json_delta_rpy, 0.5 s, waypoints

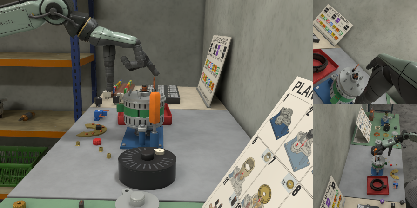R 562 -190 187, 29 -10 -95, 92 -25 31, 82, tips 19 -13 148, 20 124 149, 8 52 91, -13 49 80. Base. Camera 238 -950 323, 45 86 -25, 89 -46 2

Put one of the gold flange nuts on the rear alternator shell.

{"arm": {"position": {"x": -51.2, "y": -21.8, "z": -35.7}, "rotation": {"roll": 2.4, "pitch": 4.9, "yaw": -8.1}, "grip": 0.51, "thumb": {"thumb_x": 0.6, "thumb_y": 13.1, "thumb_z": 1.7}, "index": {"index_x": 0.1, "index_y": -20.8, "index_z": 1.2}, "middle": {"middle_x": 0.0, "middle_y": 0.3, "middle_z": -0.4}, "ring": {"ring_x": 0.0, "ring_y": -0.2, "ring_z": -0.6}}, "base": {"forward": 0.1, "left": 0.0, "turn_left": 0.0}}
